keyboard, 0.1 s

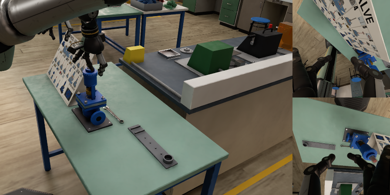R -161 449 962, 8 99 15, -75 -3 66, 31, tips 0 -25 145, 23 103 129, 0 24 147, -23 100 132. L -405 466 1354, -4 97 -25, 98 0 -19, 50, tips 0 34 145, 23 -103 129, 0 -33 147, -23 -103 129. Base. Camera 778, 4 50 86, 100 -7 0

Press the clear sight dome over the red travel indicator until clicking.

R> d2 f1 s4 x1 L> x1
